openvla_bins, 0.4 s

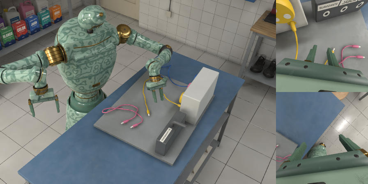R -468 101 1488, 2 87 50, -96 16 -23, 110. L 126 46 1775, 17 95 26, -88 27 -38, 34. Base. Camera 2057, 4 -75 -65

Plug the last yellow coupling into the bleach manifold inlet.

128 128 128 128 128 128 255 93 136 120 141 166 167 80 128 128 128
